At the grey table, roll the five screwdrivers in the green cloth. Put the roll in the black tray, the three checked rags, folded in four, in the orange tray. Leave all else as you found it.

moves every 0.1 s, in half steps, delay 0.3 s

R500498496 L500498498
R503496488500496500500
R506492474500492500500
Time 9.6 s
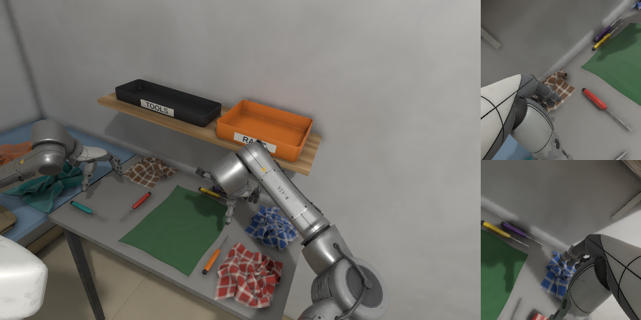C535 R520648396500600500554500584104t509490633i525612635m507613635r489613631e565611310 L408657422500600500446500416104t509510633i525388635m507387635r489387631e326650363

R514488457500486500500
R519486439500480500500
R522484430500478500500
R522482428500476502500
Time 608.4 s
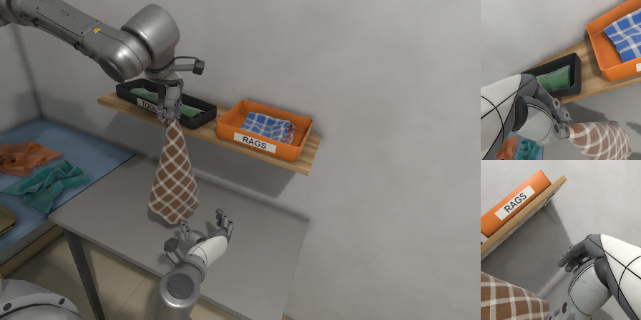C535 R495635369462524589592501539078t511504634i525598636m507598635r488599631e545645251 L469581400496600493492493401000t517457635i527448635m507446636r488449632e380524394

R500502496502492500500e494502479 L498500500498534496500t503475490
R498502496502492500500e494502479 L498500500498536496500t503476490
R498504496502494500500e494502481 L498498500500536496500t503476490
R498502496502494500500e493502483 L496498498500536498500t503476490
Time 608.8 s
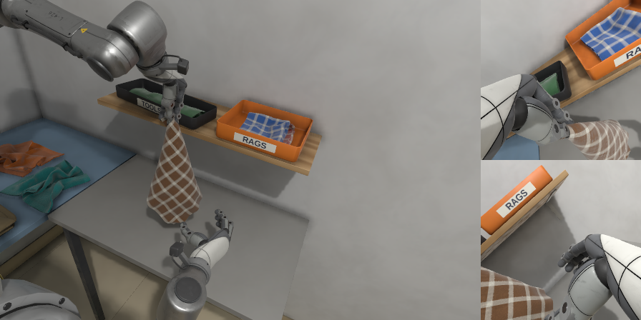C535 R495636368457523587590501544078t511504634i525598636m507598635r488599631e544645246 L470581400496600493468492406000t517457635i527448635m507446636r488449632e374529397

R498502496502492500500e491502483 L496498498498536498500t503476490
R498502498502492500500e491504483 L498496500498536496500t503476490
R498504498502492500500e491504483 L498498500498534496500t503476490
R498504498502492502500e491504483 L498498500500534498500t503476490
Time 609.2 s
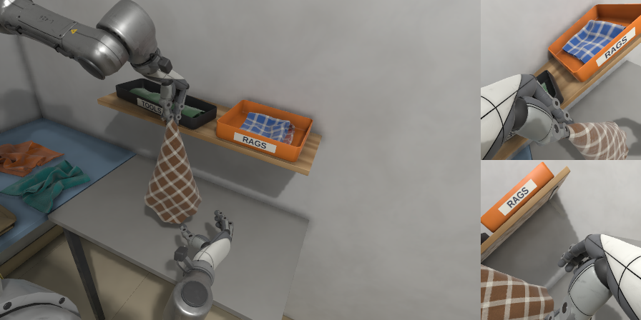C535 R495637368452522585587500549078t511504634i525598636m507598635r488599631e542645242 L470581400496600494444493417000t517457635i527448635m507446637r488449632e368532399

R500502496502492502500e491502485 L498498498498536498500t503476490
R500502496502492500500e491504485 L500498498498536496500t503476490
R498502496502492500500e491504487 L498498500498536496500t503476490
R498504496502492500500e491504489 L498498500500536498500t503476490
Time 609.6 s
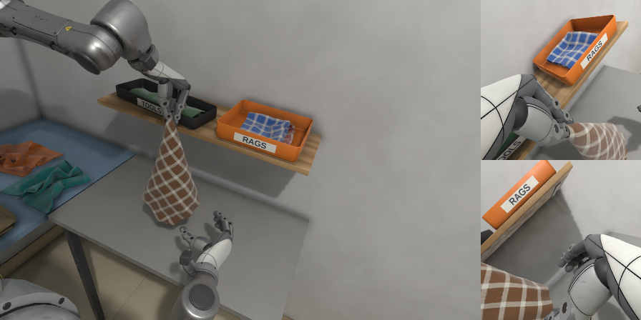C535 R495638368447520582584501554078t511504634i525598636m507598635r488599631e540646238 L470581400496600494423493436000t517457635i527448635m507446637r488449632e363536400

R498504498502492500500e491504489 L498498498500536498500t503476490
R496504498502492500500e489508493 L500498498498536496500t503476490
R492502499502494502500e486510495 L500498498498536496500t503476490
R488504499502494502500e486512499 L498500500498536498500t503476490
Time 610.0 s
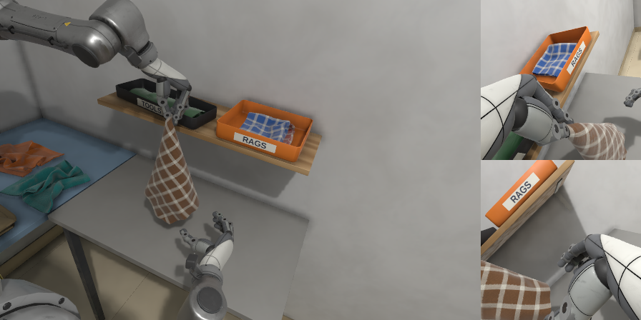C535 R495639367442520579581500559078t511504634i525598636m507598635r488599631e538646235 L470581400496600495411494456000t517457635i527448635m507446637r488449632e360539401

R488502501502492500500e486510501 L498498500500536498500t503476490
R488504503500492500500e488510503 L498498498498534498500t503476490
R488504503500492500500e488510503 L498498498498534498500t503476490
R486506501502494502500 L498498498498536498500t503476490
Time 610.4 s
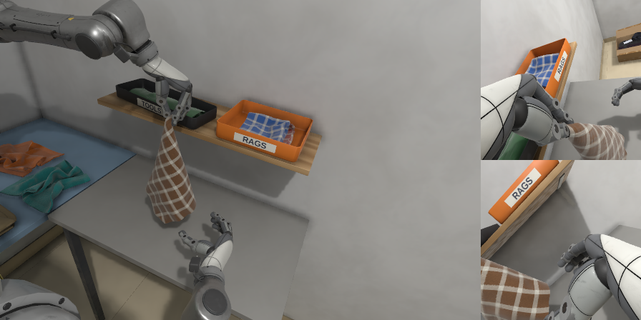C535 R493640367438518577578500563078t511504634i525598636m507598635r488599631e536648234 L471581400497600495402496480000t517457635i527448635m508446637r488449632e359542402

R486504501502494502500 L498498498500536498500t503476490
R488502501502494502500 L498498498500536498500t503476490
R488502501502492500500 L500498500500536498500t503476490
R488504501502492500500 L500498500498536498500t503476490
